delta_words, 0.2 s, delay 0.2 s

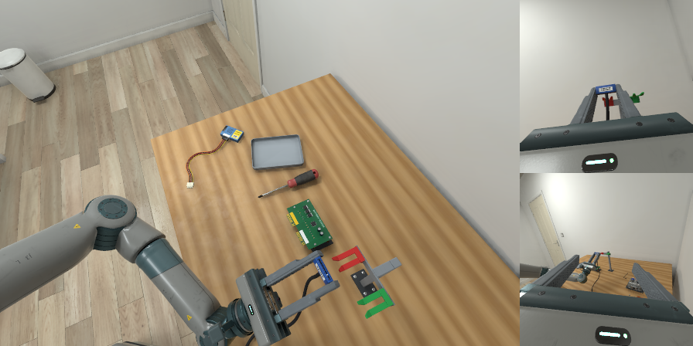R -155 331 -462, 53 7 84, 80 28 -53, 128. L 74 499 96, 80 -48 35, 40 0 -92, 45. Camera 748, -7 85 52, 100 8 0

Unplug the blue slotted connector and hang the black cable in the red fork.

R right 0 tipaway 0 L right 14 away 7 close 10
